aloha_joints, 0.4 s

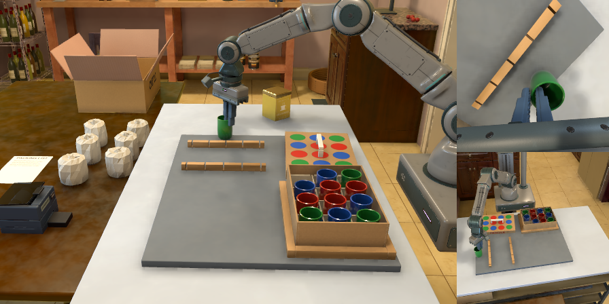R joints 30 50 12 66 -12 63 -62, 661 -258 81, 3 -3 -100, 71 -70 5, 8. Torso joints 572. Base. Camera 613 1116 632, 3 -90 -43, -100 -4 0
[0.516, 0.868, 0.218, 1.160, -0.204, 1.092, -1.074, 0.07, 0.572, 0.000, 0.000, 0.000]

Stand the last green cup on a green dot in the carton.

[0.516, 0.868, 0.218, 1.159, -0.204, 1.092, -1.074, 0.05, 0.572, 0.000, 0.000, 0.000]
